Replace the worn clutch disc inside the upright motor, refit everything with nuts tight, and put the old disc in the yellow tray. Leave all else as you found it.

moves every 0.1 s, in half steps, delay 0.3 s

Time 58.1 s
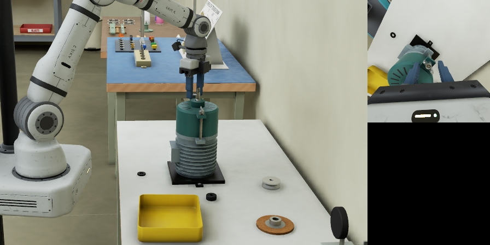C518 R513641736500600500570500572043e442548687

R500500500500618500500
R500498500500618500500
R500500500500616500500
R500500500500616500500
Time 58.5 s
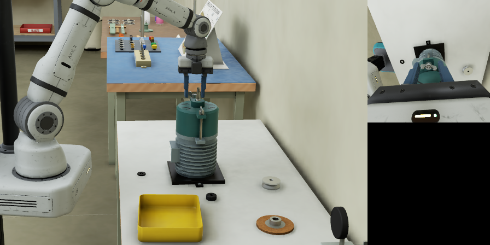C518 R513641736500600500600500497043e442548687

R498500499502616501500
R500500500502616501500
R500498500500616500500
R500500500500616500500
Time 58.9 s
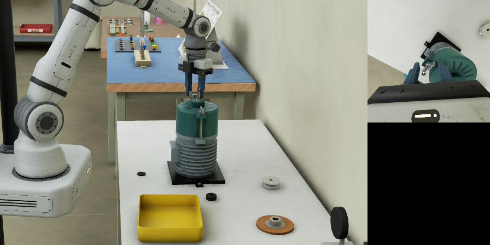C518 R513641736500600500565500424043e442548687

R500500500500616500500
R500500500500618500500
R500500500500618500500
R498500499502616501500
